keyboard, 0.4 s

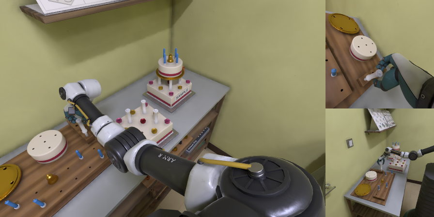R -392 559 494, -3 100 1, -98 -3 20, 34, tips 15 22 124, 24 71 126, 6 71 125, -10 40 66, -21 39 59. Base. Head -41 44. Camera 717, 0 70 72, 100 0 0

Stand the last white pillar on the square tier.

> d1 f17
